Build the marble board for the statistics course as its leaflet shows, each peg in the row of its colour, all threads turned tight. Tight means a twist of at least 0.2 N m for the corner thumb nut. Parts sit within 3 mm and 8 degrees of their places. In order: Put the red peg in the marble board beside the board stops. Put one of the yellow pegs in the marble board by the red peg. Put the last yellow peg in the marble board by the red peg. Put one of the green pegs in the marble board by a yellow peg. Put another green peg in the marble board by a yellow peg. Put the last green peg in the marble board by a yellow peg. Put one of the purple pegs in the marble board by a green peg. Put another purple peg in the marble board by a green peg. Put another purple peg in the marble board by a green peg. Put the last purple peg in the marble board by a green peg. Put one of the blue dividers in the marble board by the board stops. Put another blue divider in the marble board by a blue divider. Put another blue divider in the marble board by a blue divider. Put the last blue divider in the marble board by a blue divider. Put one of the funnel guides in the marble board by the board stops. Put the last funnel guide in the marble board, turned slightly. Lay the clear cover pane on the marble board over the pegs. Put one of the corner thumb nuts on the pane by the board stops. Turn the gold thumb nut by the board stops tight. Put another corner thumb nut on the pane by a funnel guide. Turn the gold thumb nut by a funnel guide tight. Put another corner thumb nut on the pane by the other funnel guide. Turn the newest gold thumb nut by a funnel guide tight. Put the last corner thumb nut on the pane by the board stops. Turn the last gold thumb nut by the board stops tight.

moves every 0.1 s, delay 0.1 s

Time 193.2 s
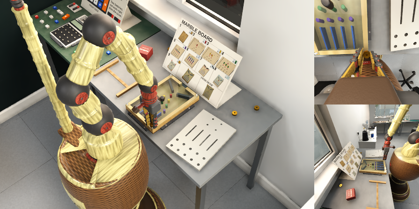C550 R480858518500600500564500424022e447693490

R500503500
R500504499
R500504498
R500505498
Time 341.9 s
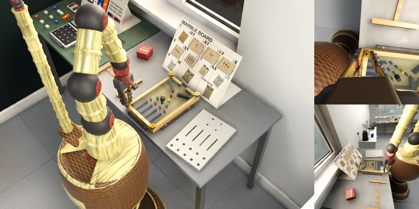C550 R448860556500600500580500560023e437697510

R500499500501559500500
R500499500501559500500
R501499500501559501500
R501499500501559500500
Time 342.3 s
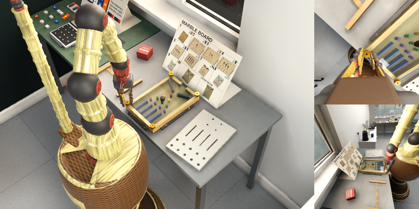C550 R448860556500600500597500475023e437697511

R501499500501559500500
R501499500501559500500
R501499500501560500500
R501499500501559500500
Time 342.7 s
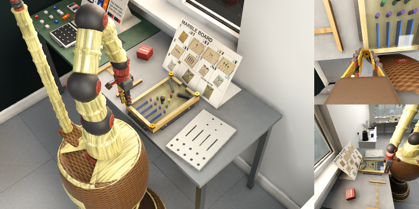C550 R448860556500600500551500414023e437697511

R501499500501559500500
R501499499501559500500
R501499499501559500500
R501499499501559500500
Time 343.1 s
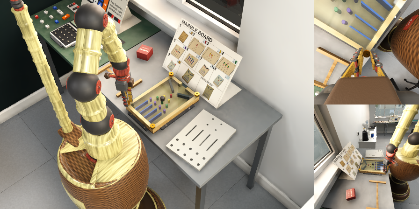C550 R448860556500600500464500407023e437697511

R501499499500559500500
R501499499500559500500
R501499499501555500500
R501499499501534500500
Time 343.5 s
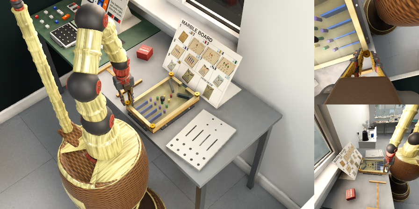C550 R448860556500600500405500470023e437697511

R501499499500512500500
hold
hold
R500499499500500500500
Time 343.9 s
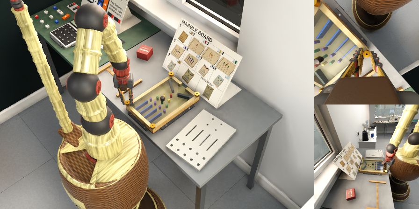C550 R448860556500600500400500500023e437697511

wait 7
R500499499500500500510
hold
hold
R500499499501499500500
hold
R500499498500499500500
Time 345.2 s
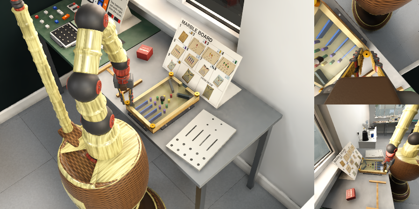C550 R448860556500600500400500500025e437697511

R500498498500494500500
R500498498500474500500
R500499498500453499500
R500499499500443499500
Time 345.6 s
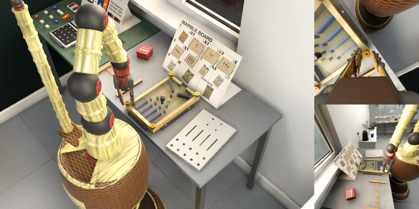C550 R448860556500600500402500482033e437697510

R500498499500441500500
R500498499500441500500
R500499499500441500500
R500499499500441499500
